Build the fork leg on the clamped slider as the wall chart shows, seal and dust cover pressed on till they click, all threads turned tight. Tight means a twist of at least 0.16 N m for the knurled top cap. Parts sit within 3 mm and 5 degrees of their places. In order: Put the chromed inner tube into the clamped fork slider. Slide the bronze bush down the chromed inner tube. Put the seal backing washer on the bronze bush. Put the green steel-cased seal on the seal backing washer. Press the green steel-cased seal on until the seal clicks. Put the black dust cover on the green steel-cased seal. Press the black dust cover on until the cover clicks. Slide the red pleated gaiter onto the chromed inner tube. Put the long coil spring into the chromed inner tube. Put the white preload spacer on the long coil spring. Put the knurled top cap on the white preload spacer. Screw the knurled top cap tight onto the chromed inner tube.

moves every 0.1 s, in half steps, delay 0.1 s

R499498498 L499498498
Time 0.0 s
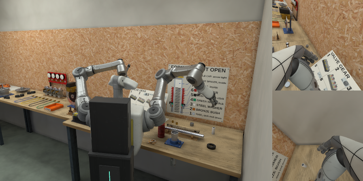C515 R619596565516567572577537449104t509490633i525612635m507613635r489613631e551567612 L487596671564566540568477431104t509510633i525388635m506387635r489387631e388566627

Li499500500m500502500
Li497500500m499521498r499511501
Li494500500m498547484r499545493
Li493500500m500558458r500563468
Lm501540454r501553444
Lm502516468r502523451
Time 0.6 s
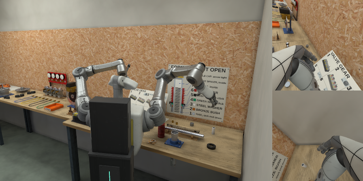C515 R619596565516567572577537449104t509490633i525612635m507613635r489613631e551567612 L487595671563566540568476431082t509510633i519388634m505437617r487433622e388566627

Lm501504488
Lm500501493r500500492
Lm500500495r500500497
R497486505500502500500
R496466516500504500500
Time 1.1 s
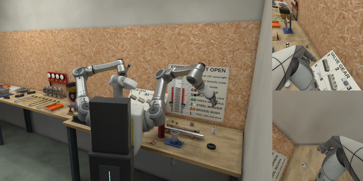C515 R619596565516567572577537449104t509490633i525612635m507613635r489613631e551567612 L487595671563566540568476431073t509510633i517389635m506453581r489457572e388566627

R490444526500506500500
R479426534500506500500
R464418530500506500500e439494506
R445420522502506499500e415476494
R431424506502504499500e414470489
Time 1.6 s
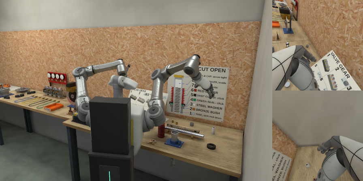C515 R616581572519568571574537444104t509490633i525612635m507613635r489613631e541567614 L487596671563566540568477431073t509510633i517389635m507453580r489457571e388566627

R422430491500504500500e429476487
R424438473500500500500
R428448458
R436458441502494500500
R443468429502492500500
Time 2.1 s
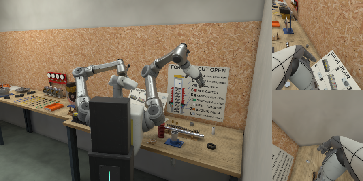C515 R596563569522567571573537442104t509490633i525612635m507613635r489613631e524558609 L486596671563566540568476431073t509510633i517389635m507453580r489457571e388566627

R452474425500492502500
R463480433500492502500
R473486448500492500500
R481488460500494500500
R488492472
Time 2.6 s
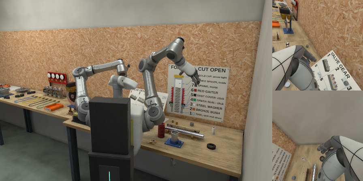C515 R584557552517567572577537448104t509490633i525612635m507613635r489613631e519545597 L486595670564566540568476431073t509510633i517389635m507453580r489457571e388566627

R495496486
hold
hold
hold
R500492498e496496501 L499490498e500496502
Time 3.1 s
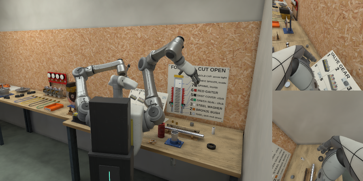C515 R582556549516567572577537448104t509490633i525612635m507613635r489613631e518542594 L486596671564566540568476431073t509510633i517389635m507453580r489457571e388566627

R500480498e496484501 L499480498e500484502
R499468496e497472503 L500468498e501470502
R499460496e499464504 L501458496e502462500
R500450498e500460502 L501448496e502458500
R500446498e501458502 L499444498e502456500
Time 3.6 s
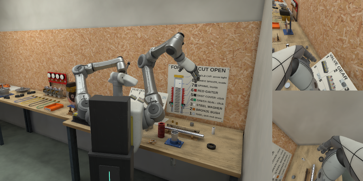C515 R582549549516567572577537448104t509490633i525612635m507613635r489613631e518536594 L486589671564566540568476431073t509510633i517389635m507453580r489457571e388560627

R499450498e501458502 L499448498e502456500
R499454498e500460502 L500454498e502458500
R500460498e499462504 L500460498e501462502
R501460496e501462504 L500460498e500462502
R501458496e501462504 L500458498e500460502
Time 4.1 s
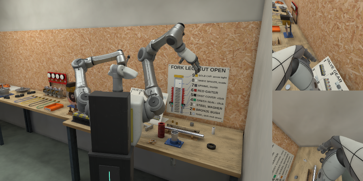C515 R582537549516567572577537448104t509490633i525612635m507613635r489613631e518524594 L487576670564566540568476431073t509510633i517389635m507453580r489457571e389548627

R500456498e499462504 L499456498e500460500
R499458498e499462504 L499456498e500460502
R499458498e499462504 L499458498e501460502
R500458498e501462504 L500456498e501460502
R501458496e501462504 L500458498e501462502
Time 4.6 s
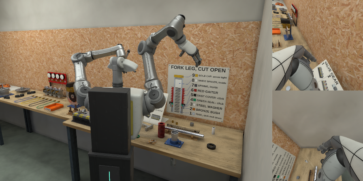C515 R582525549516567572577537448104t509490633i525612635m507613635r489613631e518513594 L486565671564566540568476431073t509510633i517389635m507453580r489457571e388537627

R501460496e501462504 L500458498e501462502
R499458496e499462504 L501458496e500460502
R499462498e499464506 L499462496e500462502
R499472498e500468508 L499472498e499468504
R500486498e500484508 L500484498
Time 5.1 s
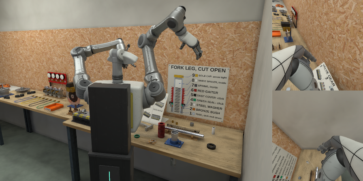C515 R582515549516567572577537448104t509490633i525612635m507613635r489613631e518502594 L486555670564566540568476431073t509510633i517389635m507453580r489457571e388526627

L500494498
hold
hold
hold
hold
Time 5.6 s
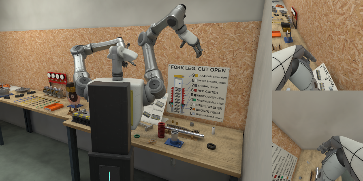C515 R583513549516567572577537448104t509490633i525612635m507613635r489613631e518499594 L486553671563566540568476431073t509510633i517389635m507453580r489457571e388524627

B498499497
B494498489
B488496479
B482494468
B477492458
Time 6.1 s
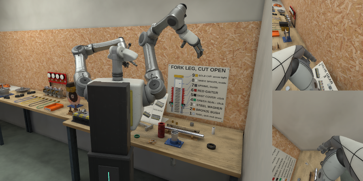C515 R583513544518567572576537446104t509490633i525612635m507613635r489613631e520499590 L491553668565566538566476429073t509510633i517389635m507453580r489457571e392524627

B471490448
B467489440
B463488433
B460487427
B457486423
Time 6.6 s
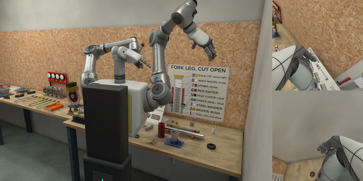C515 R589513504532567567563537432104t509490633i525612635m507613635r489613631e536499562 L523553644571566524551476417073t509510633i517389635m507453580r489457571e417524624

B455486421
B454486419
B454486419
B456487421
B458487424
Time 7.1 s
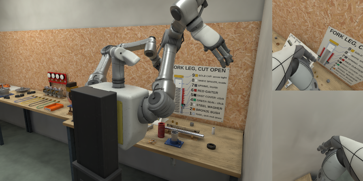C515 R581513445550567555541537417104t509490633i525612635m507613635r489613631e547499516 L559553598575566503524477406073t509510633i517389635m507453580r489457571e452524610

B461488429
B464488435
B468489443
B473491452
B478493461
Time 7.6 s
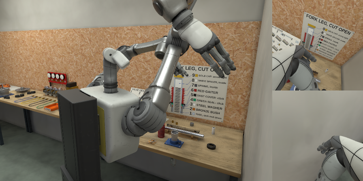C515 R561513398562567540519537409104t509490633i525612635m507613635r489613631e547499476 L578553552573566484500477403073t509510633i517389635m507453580r489457571e478524590

B484495470
B490496482
B496498492
hold
hold
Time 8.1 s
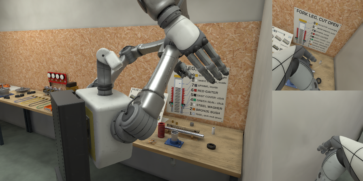C515 R551513382566567534510537408104t509490633i525612635m507613635r489613631e544500461 L582553533571566477491477403073t509510633i517389635m507453580r489457571e486524581

hold
hold
hold
hold
hold
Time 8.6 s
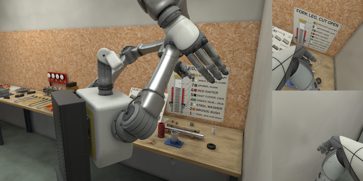C515 R551513382566567534510537408104t509490633i525612635m507613635r489613631e544499461 L582553534572566477490476403073t509510633i517389635m507453580r489457571e486524581

hold
hold
hold
L502518509502502500500t501495501i500504501
L509542521504504501500t501491501i499507501
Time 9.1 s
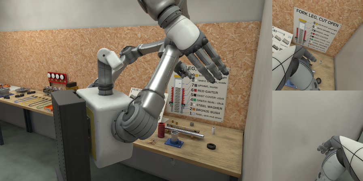C515 R551513382566567534510537408104t509490633i525612635m507613635r489613631e544499461 L582553534571566477491476403073t509510633i517389635m507453580r489457571e486524581

L515566532505508503500t502489500i500509500
L519578542505510503500t502490500i500505499
L520586546507510504500t502491500i500504498
L520590544507508504500t502490500i500505499
L518590544507508504500t502489500i500507500
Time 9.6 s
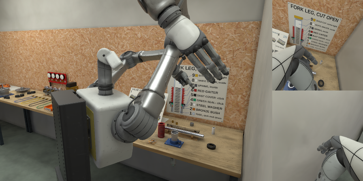C515 R551513383566567534510537408104t509490633i525612635m507613635r489613631e544499461 L587570543568569475484481403052t511495634i517402636m507453580r489457571e485533587

L520590544507510504500t502489500i500509500
L520588544507510504500t501491500i499510500
L522590546507510504500t500498500i499510500
L522588546507510504500t500499500i500505500e503542511
L520590544507510504500i500503500
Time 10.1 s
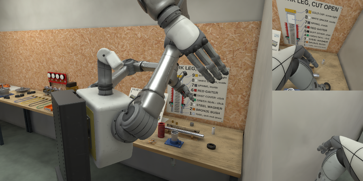C515 R551513382566567534510537408104t509490633i525612635m507613635r489613631e544499461 L593595555562574474476486404031t513481634i516415636m507453580r489457571e485547593

L520588544507510504500t500499500
L520590544507510504500i501504500
L522590544507508504500t500493499i501509499m500500498r500500498
L522590544507508504500t500499500i500501500m500501500r501500500
L522588544508510502500i499497500m500500501r500500501
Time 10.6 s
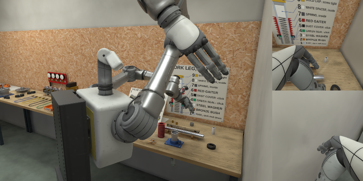C515 R551513383566567534510537408104t509490633i525612635m507613635r489613631e543499461 L599620567557578473467491406026t514480634i517421635m507453580r489457571e487559595

L522588544508510502500m500500501r500500501
L522588544507510504500
L522588544507508504500
L523588543508508502500
L521584542508508502500e527548484
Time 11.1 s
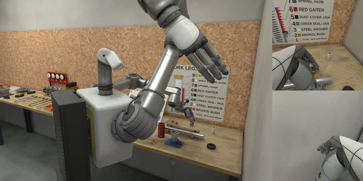C515 R551513383566567534510537408104t509490633i525612635m507613635r489613631e543499461 L605645579551582473459496409028t514480634i516419635m507453580r489457571e491573594

L518572537508508502500
L517560531506506501500
L513546524504504501500
L508532516504502501500
L504514507
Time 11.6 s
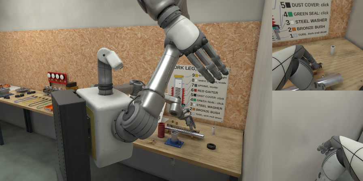C515 R551513383566567534510537408104t509490633i525612635m507613635r489613631e543499461 L609664589547585474452499412028t514480634i516419635m507453580r489457571e496584591

L501502502
hold
hold
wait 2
L499496496
L497494495
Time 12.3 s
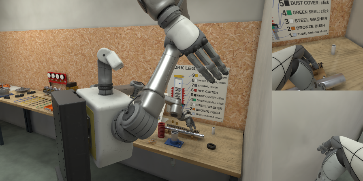C515 R551513383566567534510537408104t509490633i525612635m507613635r489613631e544499461 L610666590547585475452500412028t514480634i516419635m507453580r489457571e497585590

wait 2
L499498498
hold
L507502489500502500500
L523508475
L536516463500502500500
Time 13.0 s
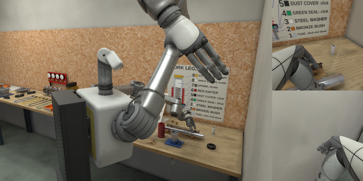C515 R551513383566567534510537408104t509490633i525612635m507613635r489613631e544499461 L611666589546585475452500412028t514480634i516419635m507453580r489457571e497585589

L539522460500502500500
L533526467
L522526479
L511520488
hold
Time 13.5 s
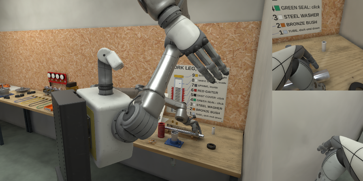C515 R551513382566567534510537408104t509490633i525612635m507613635r489613631e544499461 L620673581546585474451500413028t514480634i516419635m507453580r489457571e506591582

hold
hold
hold
Lt501496500i500504500
Lt501494500i500505500
Li500505500
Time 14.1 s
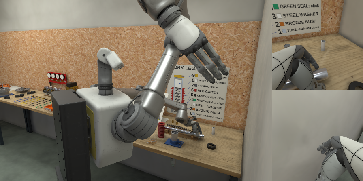C515 R551513382566567534510537408104t509490633i525612635m507613635r489613631e544499461 L620674581546585474451500413025t514478634i516420635m507453580r489457571e507592581

Lt501496500i500505500
Lt501497500i500505500
Lt501497500i500505500
Lt501497500i500505500
Lt501496500i500501500
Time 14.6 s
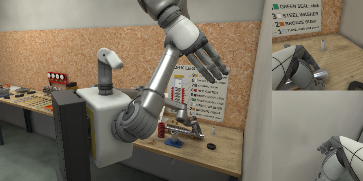C515 R551513382566567534510537408104t509490633i525612635m507613635r489613631e544499461 L620674581546585474451500413015t515472634i516427636m507453580r489457571e507592581

hold
Lt500493498i501510497
Lt502477493i504527491m500500497r500500497
Lt504463484i507539482
Lt504463484i507538482m500500496r500500497
Lt503470489i505530488m500500497r500500497
Lt502479493i504523492m500500497r500500497
Lt501482495i502519494m500500497r500500497
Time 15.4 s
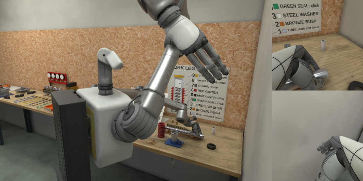C515 R551513382566567534510537408104t509490633i525612635m507613635r489613631e543499461 L620674581546585474451500413012t515469634i517429635m507453576r489456567e507592581

Lt502478493i503524492m500500497r500499497
Lt503473490i504528489m500500497r500499497
Lt502480494i503520494m500500497r500499497
Lt502480494i503521493m500500497
Lt502482495i503519494m500499497r500499498
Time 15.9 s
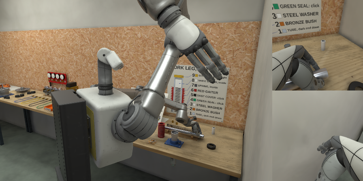C515 R551513382566567534510537408104t509490633i525612635m507613635r489613631e544499461 L620674581546585474451500413012t515470634i517429635m507453571r489455562e507592581

L496498499t501482495r500498499
Lt501482495m500499499
Lt501481495
Lt501481494
Lt501481494
Lt502481494
Lt502482495
Lt502482495
Lt502481495
Lt502481495
Lt502481494
Lt502481494
Lt502481494
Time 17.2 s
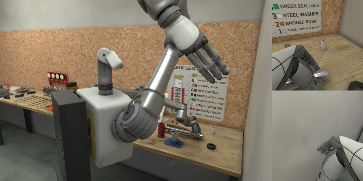C515 R551513382566567534510537408104t509490633i525612635m507613635r489613631e544499461 L620674581546585474451500413013t515470634i517429635m507452568r489453560e507592581

Lt502482495
Lt502482495
Lt502481494
Lt502481494
Lt502481494
Lt502486496i502515496
Lt500495499i500505499
Lt500501500i500499500
hold
Li500499500
Lt500501500
Lt499502500i500498500
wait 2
Lt500501500m500501505r500502505
Lm500502508
Lm500502508r500501506
